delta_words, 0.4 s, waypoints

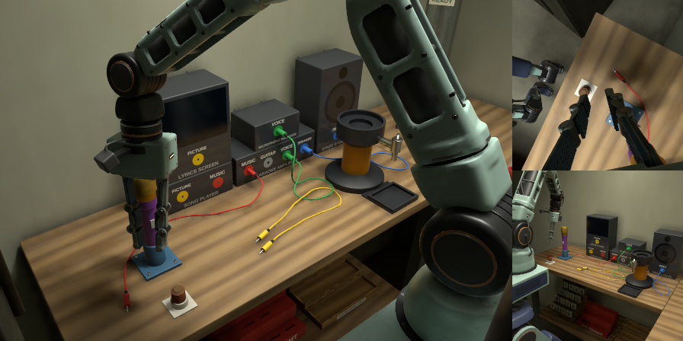R -187 516 605, -3 98 -19, -98 1 20, 29. Base. Camera 671, 0 53 85, 100 1 0

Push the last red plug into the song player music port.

R left 52 down 33 near 20 tipnear 2 ccw 29 B500500500
